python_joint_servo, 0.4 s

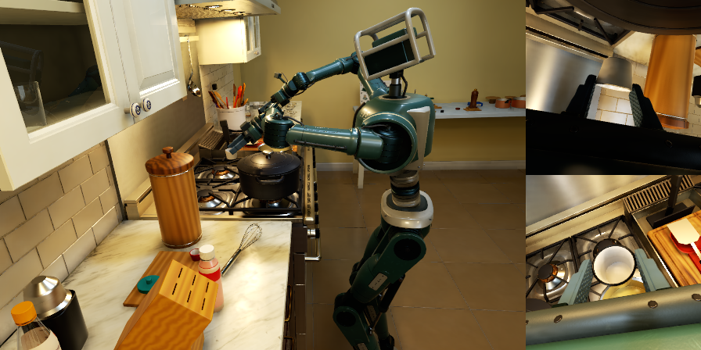R joints 145 48 -138 110 -112 46 71, 583 -257 1239, 82 -1 -57, 0 -100 1, 57. L joints 99 15 -95 90 -135 100 100, 601 96 1156, 70 41 -58, -51 86 -1, 46. Torso joints 464. Base. Camera 47 1269 1565, 32 -87 -38, -94 -33 -6
right.servo_j([2.531, 0.841, -2.407, 1.926, -1.953, 0.803, 1.244])
right.gripper.move(0.057)
left.servo_j([1.728, 0.268, -1.651, 1.562, -2.350, 1.742, 1.753])
left.gripper.move(0.046)
torso.move(0.464)
base.move(0.000, 0.000, 0.000)

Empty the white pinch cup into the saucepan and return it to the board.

right.servo_j([2.530, 0.833, -2.404, 1.926, -1.952, 0.806, 1.248])
right.gripper.move(0.052)
left.servo_j([1.727, 0.275, -1.651, 1.568, -2.351, 1.740, 1.753])
left.gripper.move(0.041)
base.move(-0.002, 0.015, 0.035)
